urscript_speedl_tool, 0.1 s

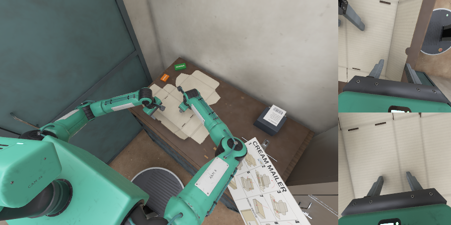R -30 965 524, -23 95 21, 67 0 74, 66. L -203 923 467, 11 99 -1, -67 6 -74, 61. Base. Camera 1004, -12 88 45, 99 14 0

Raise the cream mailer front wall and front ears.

speedl(in_tool([0.000, 0.000, 0.000, 0.00, 0.00, 0.00]), a=5) # right
rq_move(99) # right
speedl(in_tool([0.004, -0.091, -0.032, -0.06, 0.15, -0.02]), a=5) # left
rq_move(116) # left
set_base([0.000, 0.000, 0.00])
